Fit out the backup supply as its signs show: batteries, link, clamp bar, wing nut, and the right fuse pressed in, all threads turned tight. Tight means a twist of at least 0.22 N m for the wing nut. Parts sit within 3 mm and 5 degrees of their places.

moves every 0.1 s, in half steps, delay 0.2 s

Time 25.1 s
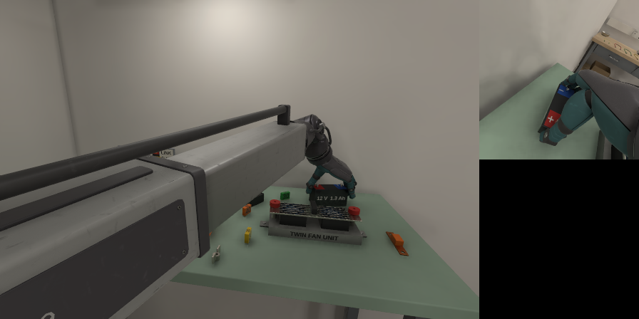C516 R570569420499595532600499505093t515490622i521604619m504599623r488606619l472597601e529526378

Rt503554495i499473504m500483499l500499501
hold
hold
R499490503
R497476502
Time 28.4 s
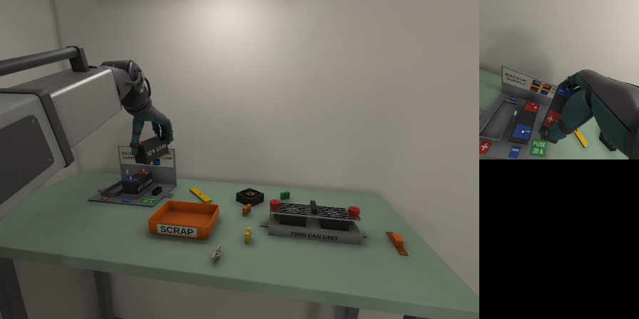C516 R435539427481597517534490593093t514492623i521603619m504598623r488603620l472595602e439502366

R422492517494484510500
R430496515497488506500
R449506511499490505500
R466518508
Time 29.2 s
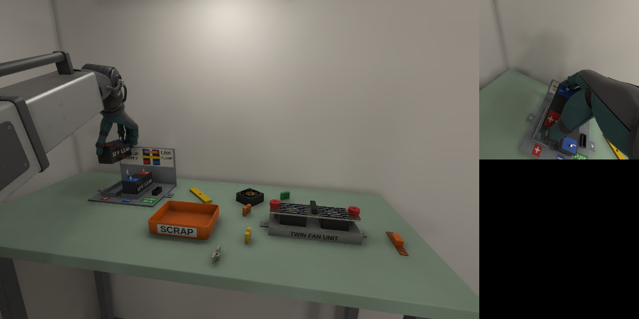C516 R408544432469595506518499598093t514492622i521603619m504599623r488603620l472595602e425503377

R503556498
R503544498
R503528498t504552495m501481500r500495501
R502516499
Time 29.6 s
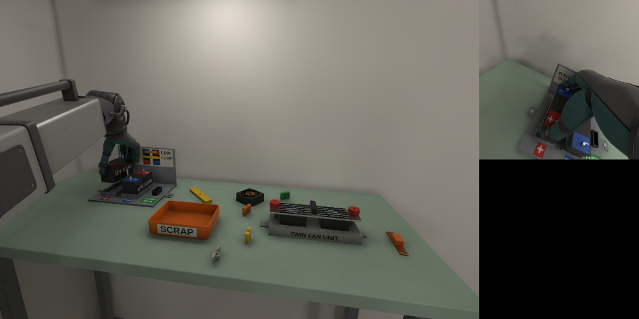C516 R408558432468595506518499598093t513493622i521603619m504599623r488603620l472595602e425516376

hold
R503498501
hold
Ri498476504r501494501
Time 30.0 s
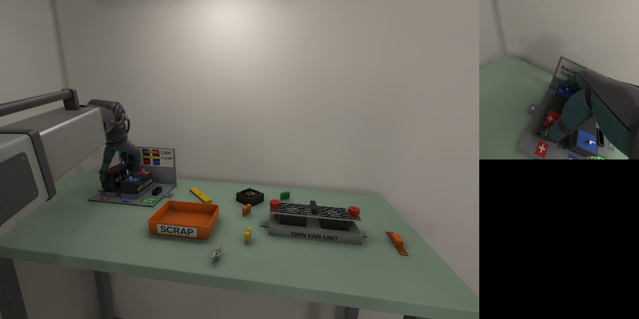C516 R408562432469595507518499598093t514493623i521602619m504599623r487602620l472595602e425520376

hold
hold
R503494498
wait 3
R503496498
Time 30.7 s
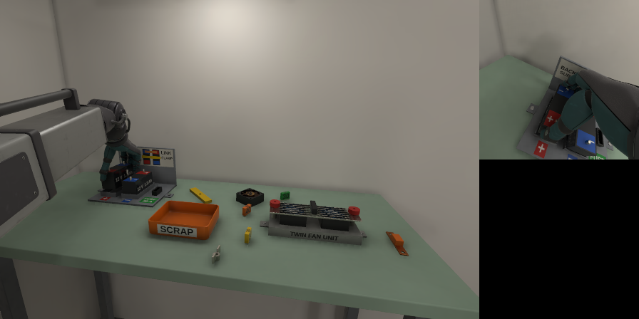C516 R409562432469595507518499598093t514493623i521602619m504599623r487601620l472595602e425520376

R502496496502498503500
R502500496
R503504498
R504506500
R503506501t502552495m502480500r502494501
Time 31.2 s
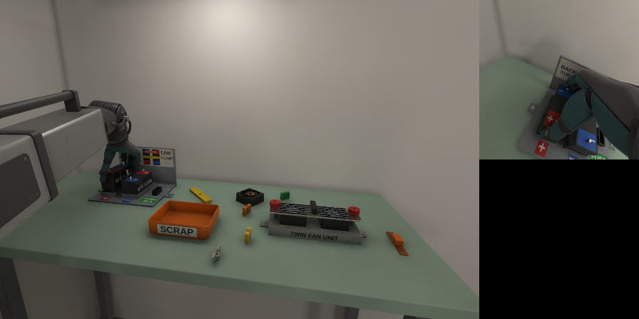C516 R409563432467594507517498599093t514493623i521602619m504599623r487601620l472595602e426521375

R502506499501500502500
R502506499
R504508500
R504510500
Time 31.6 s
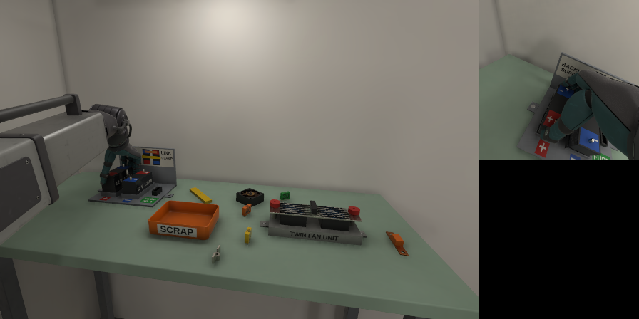C516 R408564432466594508517498599093t515493623i522602619m504599623r487601619l472595602e426522375

R503508498
R503508498
R502508499
R502510499498500501500
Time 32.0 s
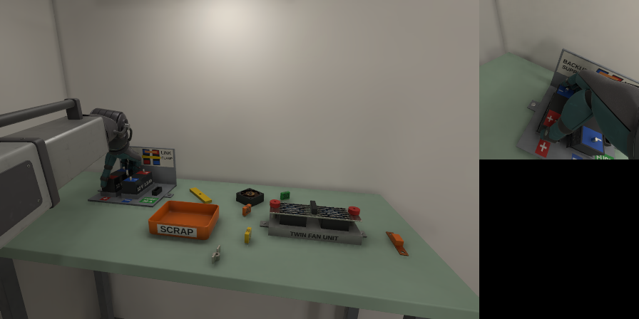C516 R409567432467594508517498599093t515493623i522602620m504599623r487601619l474595602e426524375

R503496501500500500500t501552495i498477504r502494501l496498501
R503496501498500501500
hold
hold
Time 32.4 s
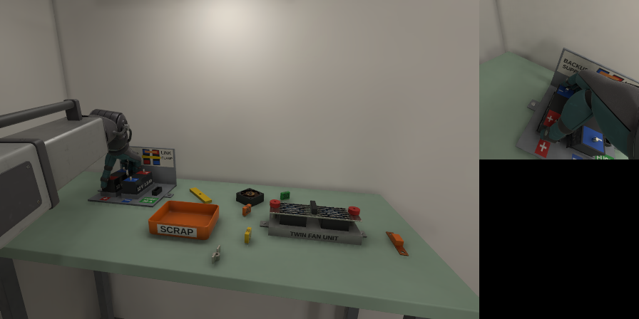C516 R408567432467594508516497599093t515493623i521602620m504598623r487600619l473595602e426525375

hold
hold
R503496501500500500500r502493501l496500500
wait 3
Rt501549496i498479504m501481500l498499501
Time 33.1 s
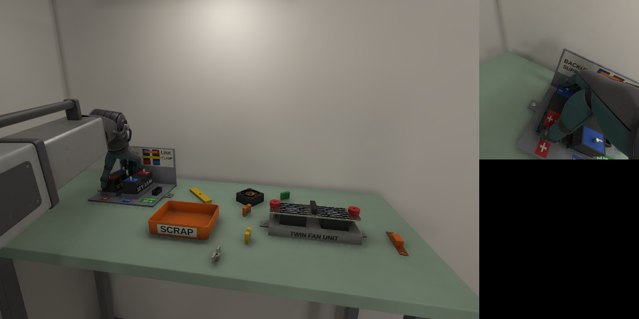C516 R408567432468594508516497599093t515493623i521602620m504598623r487600619l472594602e426525375

R504500500t500524502i499490503m501491501r501497501l499499501
R506500499498502504500t499500500i500501500m500501500r500501500l500500499
Rt500499500l499502499
R503500498m500501500r500501500
R502502499498500501500t500500499i500501500m500501500r500501500
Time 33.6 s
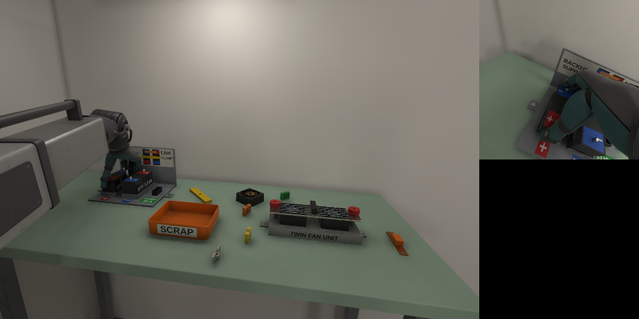C516 R409567432467594508516498599093t514490622i522603619m504600624r487601619l474595602e426525375

Rt500499499i500501499m500501500r500501500l498501499
Rt499495497i500507497m500506499r501502500l497508495
Rt500493496i500508495m500509496r501508497l496513492
Rt501495498i500504497m500508497r501510496l497512492
Rt501499500l498509494
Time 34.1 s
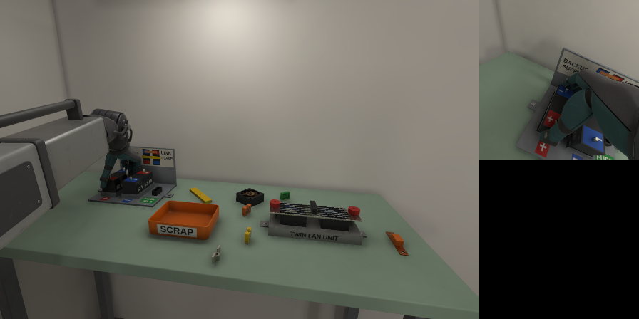C516 R409567432467594507516498599093t514489621i522606618m504602623r487604619l473597601e426525375

Ri500498500r500502499
Rr500499501l501500500
Rl501498502
R503498501l501497502
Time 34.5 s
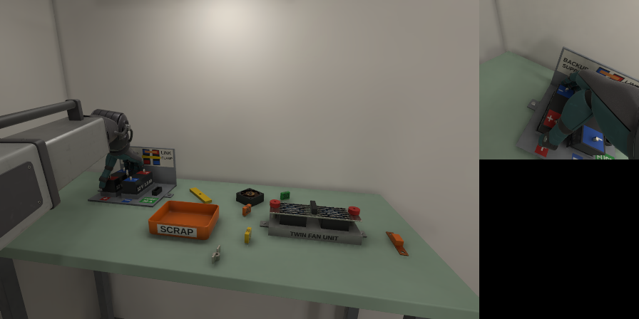C516 R409567432466594507516498599093t515485619i522609616m504610620r488613615l471611592e426525375

Rl500497502
hold
Rl500499501
hold
R502494499
R502484499
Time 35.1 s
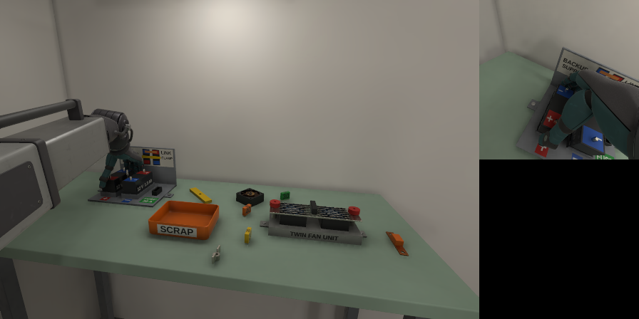C516 R409567432466594507516499599093t515485620i522609616m504610620r488611616l472607595e427525375

R503474501
R503466501
R503464501
R501468502
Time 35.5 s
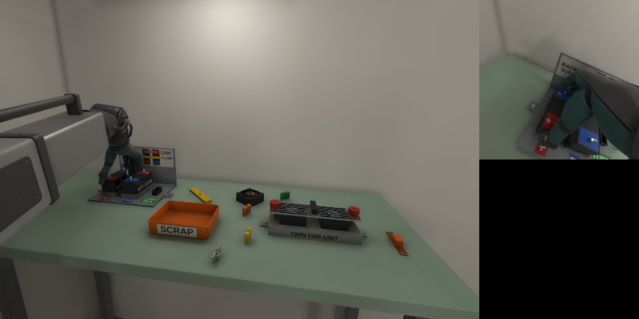C516 R409563431466594507517499599093t515485620i522609616m504610620r488611616l472607595e427522375

R501478502
R502486499
R502492499
hold
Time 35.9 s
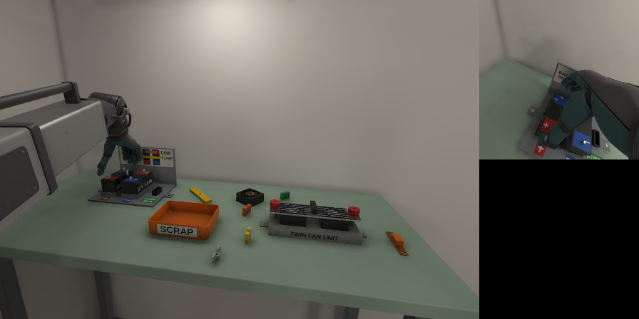C516 R409557432466594507517499599093t515485620i522609616m504610620r488611616l472607595e426517375

hold
R503500501
hold
R503500501
hold
R503500501
hold
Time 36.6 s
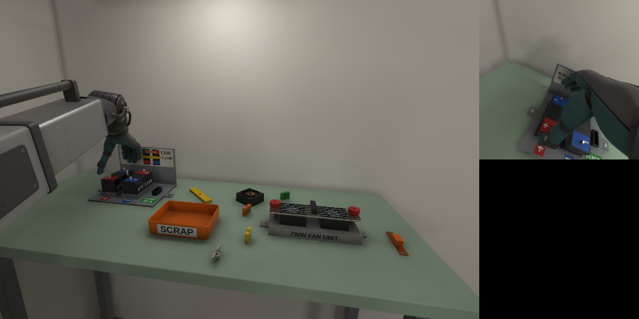C516 R409557432466594507516499599093t515485620i522609616m504610620r488611616l472607595e426516375

R503500501
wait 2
Ri498499501m499493501r499498501
Rt500502501i497497502m499468500r499479504l500492504
Rt500504502i495495502m500443486r500445495l503465509
Rt500505502i496495502m502439472r503431475l507439496
Rm503460473r504444464l509439477
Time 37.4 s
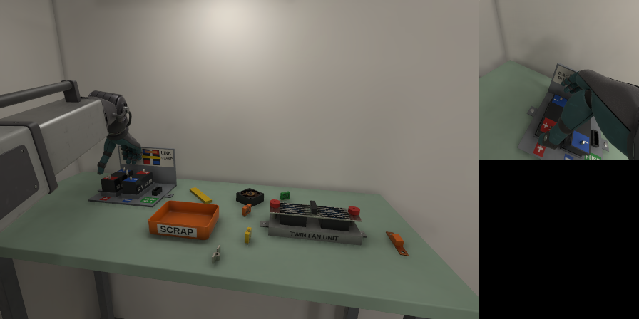C516 R409557432466594507516499599093t515486620i519608617m503592622r487600620l472602598e427516375

Rm502480478r503471465l506459470
Rm501492488r502490481
Rl502496493
R504500500t500503500i499498500r500499496l502498494
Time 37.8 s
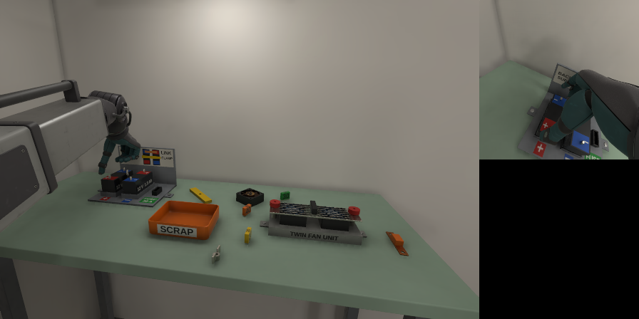C516 R409557432466594507517499599066t515490622i516604619m506539592r491533584l480536579e427516375

R516500495500502500500t500507500i499495501
R532500491499504498500t500510500i499492502
R551498484499508498500t500511500i500491503
R566498478500510496500t500511500l501500500
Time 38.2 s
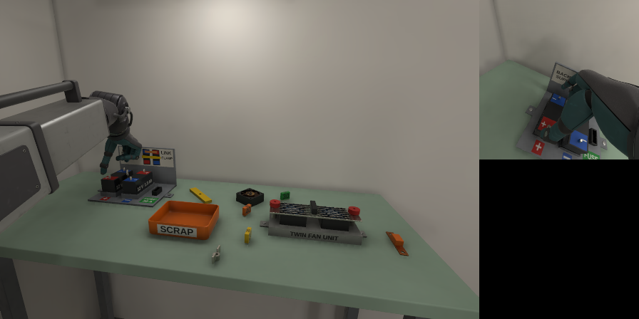C516 R411557431467594507517499598058t515495622i515600619m506536587r491532579l481533571e427516375

R582498471500514493500t500511500i500496501
R594498466501518490500t500510500i500495501
R597496464505522488500t500508500i500492501
R596496465507524484500t500506500i500491501
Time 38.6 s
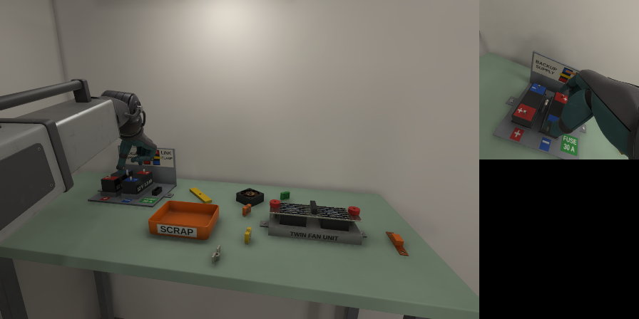C516 R426557426471595510526498596041t515508622i515592622m506536587r491532578l481532571e436516369

R599498463510526481500t500504500i500490501
R597498464511528480500t500503500i500490500
R597498464513530479500t500503500i500490500
R596498465512530481500t500504500i500490500
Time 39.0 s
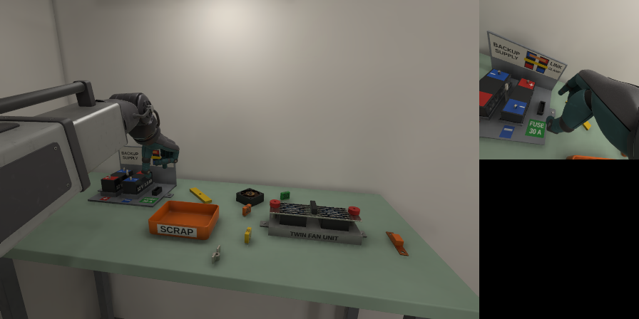C516 R448556418485597520542488590029t515515622i515582623m506536587r491532578l481532571e444516358

R597500464512530484500t500506500i500495500
R598500466509532488500t500507500i500497500
R600500465506532494500t500502499i500495499m500500499r500499499l501500500
R601500467502532499500t502517495i503477495m500499496r501499496l501499497
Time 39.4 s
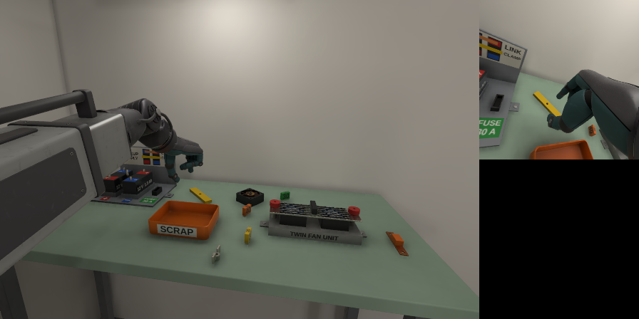C516 R469556410503595530559474577019t515520622i515572623m506536587r491532578l481532571e450520348

R599500468501532502500t500501500i500499500m500500499r500499500l501500500
R599498468501532502500t500503500i500501501
R599498468501532502500t501513496i501492498m500499498r500499498l501500499
R601500467502532503500t500497501i499506501m500500501r500501500l500501501
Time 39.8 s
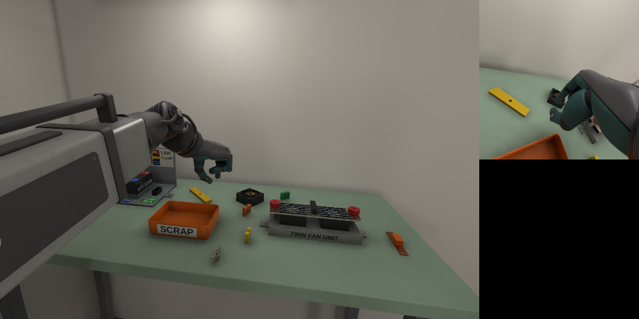C516 R491556403509595531575473560004t516530620i517561622m506536585r491531577l482532569e460521344

R599500468502530503500t499495502
R599500468502530503500r500501501
R599498468500532504500
R602500469500532504500t500498500l501500501
